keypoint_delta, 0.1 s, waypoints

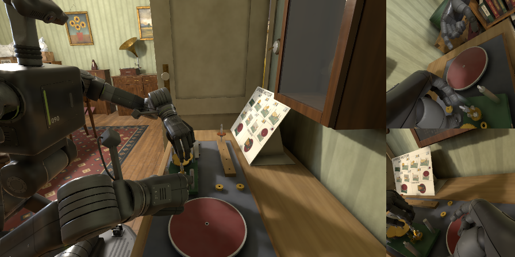R -65 285 386, -10 57 82, 99 0 12, 47, tips 15 4 124, 16 89 125, 6 44 74, -10 40 66, -22 39 60. L -49 309 563, 20 98 -9, -47 18 87, 18, tips 15 -30 124, 24 -63 125, 6 -63 125, -10 -40 66, -21 -39 60. Base. Camera 431, -1 35 94, 100 3 0

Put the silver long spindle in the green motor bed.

R499499501505501500496501499t500500500i500500500m500499501r500500501l501499499 L563471613496501506501500498t500501500i500499500m500498500r500500500l500500500 B500499500
